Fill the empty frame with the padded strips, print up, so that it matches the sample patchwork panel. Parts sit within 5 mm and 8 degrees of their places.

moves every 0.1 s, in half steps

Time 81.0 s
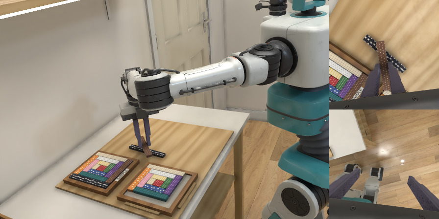C525 R606605577500600500580500560128e676549602 L465652500499600501596501529021e488570425

L563502390497544499500e565520393
L561502391497546499500e578526399
L561500391499546498500e590530403
L562500392498546497500e601526408
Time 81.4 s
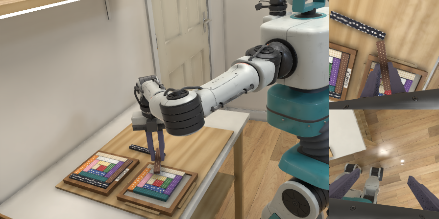C525 R606605577500600500580500560128e676550602 L479652473499600501600501492021e505575402

L562502392499544498500e613520420
L556506401497542499500e611508432
L547510416497538499500e600502449
L534514438497528499500
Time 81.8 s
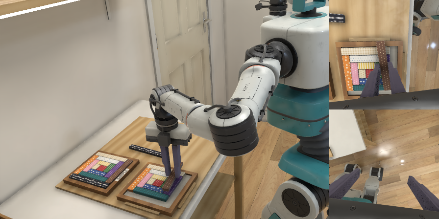C525 R606605576500600500580500560128e676550602 L491653452499600500592501461021e529578386

L522514460499520498500
L512508481
hold
L500500500
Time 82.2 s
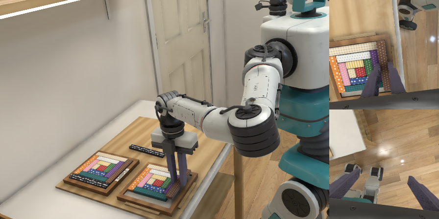C525 R606605577500600500580500560128e676550602 L494655446500600500588500453021e535577384

hold
L500502500
L498508501
L498516501
L500516500
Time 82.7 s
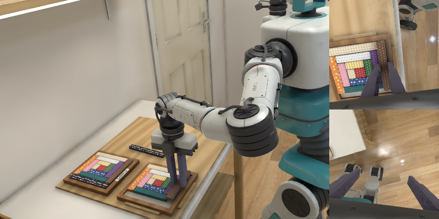C525 R606605577500600500580500560128e676550602 L494656446500600500588500453021e534577384

L500510500501500502510
L500504500501500502505
hold
hold
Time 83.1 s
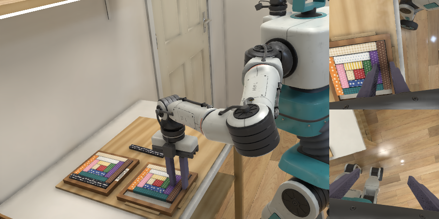C525 R606605577500600500580500560128e676550602 L494658446499600500588501453025e535577384

hold
hold
hold
hold
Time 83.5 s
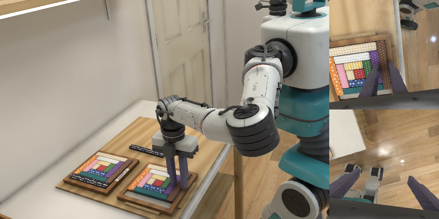C525 R606605577500600500580500560128e676550602 L494658446500600500588501453026e535577384

L500492500
L498482504500498500508e500504500
L489478521500486500500e476510510
L477478543500470500500e444508524
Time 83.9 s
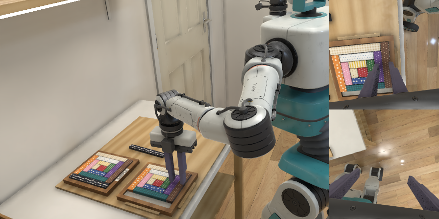C525 R606605576500600500580500560128e676550602 L493654449499600500592501460032e533578385

L464486567500452500500e413504538
L458496583500438500500e397500553
L453500594500432500500e391492566
L450500597500430500500e394480576
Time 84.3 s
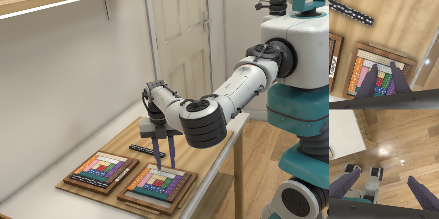C525 R606605577500600500580500560128e676550602 L483653468500600500600500505034e512577396

L450500600502430499500e404476584
L450498600502430499500
L448498601501430502500
L450502600501432502500
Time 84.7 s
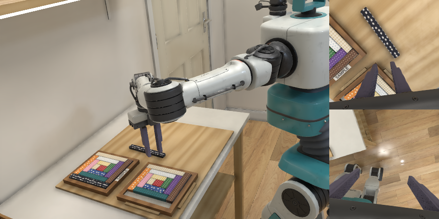C525 R606605577500600500580500560128e676550602 L474653487500600499587500549034e493572416

L455512590501436502500
L461524577501442502500
L471524556501456502500e477492562
L482516535503470501500e487494539
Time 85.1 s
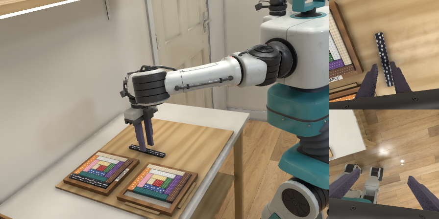C525 R606605577500600500580500560128e676550602 L465657505500600499558500582034e484569434

L490506518503484501500e495498518
Le499500503
L500500500
hold
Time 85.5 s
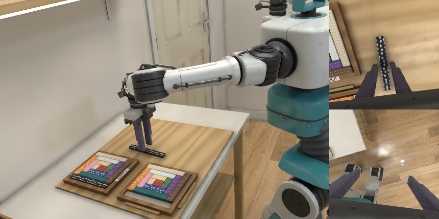C525 R606606577500600500580500560128e676550602 L465658506500600500554500584034e484569436

L499502498
L500510500
L502520499
L502518499
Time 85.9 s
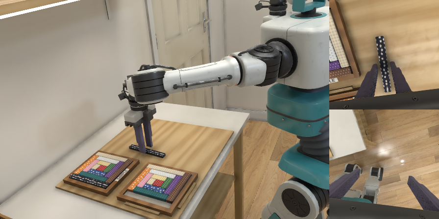C525 R606605577500600500580500560128e676550602 L465660506500600500554500584034e484569437

L500512500
hold
hold
L499500498498500501482
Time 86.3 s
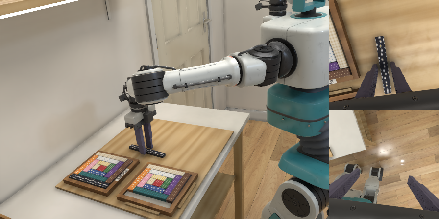C525 R606605577500600500580500560128e676550602 L465661506500600500554500584034e484570437

hold
hold
hold
hold
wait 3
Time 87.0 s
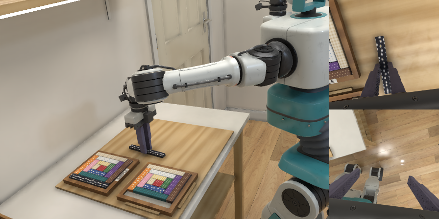C525 R606605577500600500580500560128e676550602 L465661506500600500554501584021e484570437

L500480500
L502462496
L504456476
L504462450
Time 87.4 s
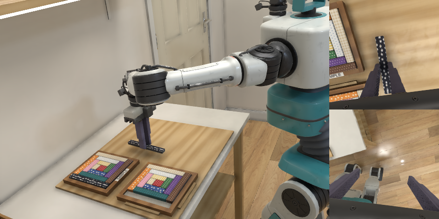C525 R606605577500600500580500560128e676550602 L465655504499600500554501584021e485569434

L505476421502498499500
L506490404500496500500
L509498390499496498500
L509500386499496498500
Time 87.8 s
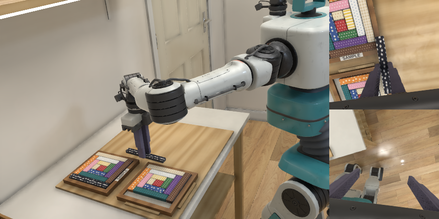C525 R606605577500600500580500560128e676550602 L466651481500600501552500585021e494572415

L509502383499496498500e573530414
L509502383498496501500
L510500385498496501500
L509502383497496499500
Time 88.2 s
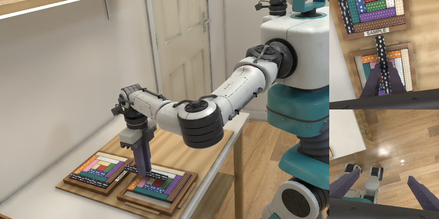C525 R606605577500600500580500560128e676550602 L468652455499600501550500587021e511578397

L508506396499496498500e574518453
L505510410e563514465
L503512434498498501500e542510481
L502514458498498501500
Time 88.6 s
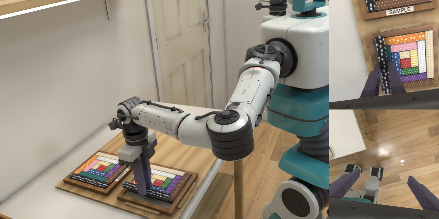C525 R606605577500600500580500560128e676550602 L469654438499600500548500588021e525581388

L502510480
hold
hold
hold
hold
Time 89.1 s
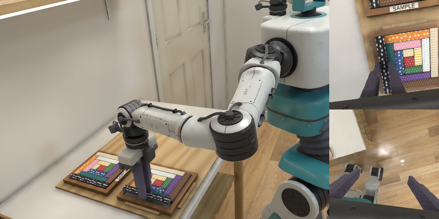C525 R606605577500600500580500560128e676550602 L469655436499600500548500588021e526581388

L501508502
L501514502
L498514501
L498510501500500500510
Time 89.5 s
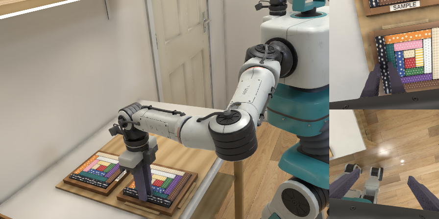C525 R606605577500600500580500560128e676550602 L469657437499600500547500588021e526581388

L500506500499500498505
hold
hold
hold
hold
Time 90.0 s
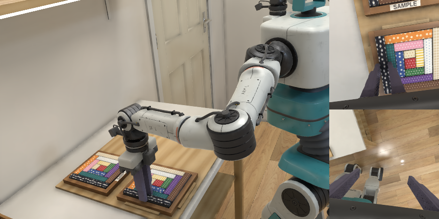C525 R606605577500600500580500560128e676550602 L469658437500600500547500588021e525581388

hold
hold
hold
hold
L500490500
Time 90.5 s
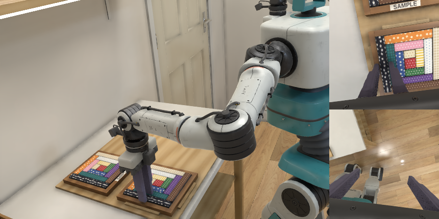C525 R606605577500600500580500560128e676550602 L469658437500600500547500588026e525581388

L503480505500500500540
L512478523500500500540
L524478546500500500540
L538470571500500500540e479504511
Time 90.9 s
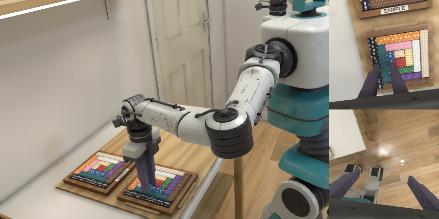C525 R606605577500600500580500560128e676550602 L473652443500600499547501588038e524580388

L547464589500500500540
L551460600502500499522
L555458607
L557458609
